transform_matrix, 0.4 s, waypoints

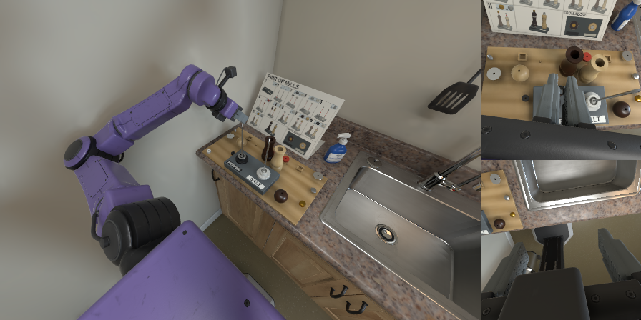R 552 -199 487, 0 0 -100, 0 -100 0, 94. L 484 369 275, 68 -15 -72, -21 -98 0, 11. Base. Head 41 49. Camera 109 52 603, 50 43 -75, 66 -75 0
right matrix: 1.000 0.001 0.003 0.552 0.001 -1.000 -0.001 -0.199 0.003 0.001 -1.000 0.487; gripper: 0.094
left matrix: 0.706 -0.207 0.678 0.484 -0.147 -0.978 -0.145 0.369 0.693 0.003 -0.721 0.275; gripper: 0.011
base: 0.000 0.000 0.000
head: 0.716 0.849

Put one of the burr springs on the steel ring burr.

right matrix: 1.000 0.001 0.002 0.553 0.001 -1.000 -0.001 -0.199 0.002 0.001 -1.000 0.487
left matrix: 0.706 -0.207 0.677 0.485 -0.148 -0.978 -0.145 0.369 0.693 0.002 -0.721 0.265; gripper: 0.000
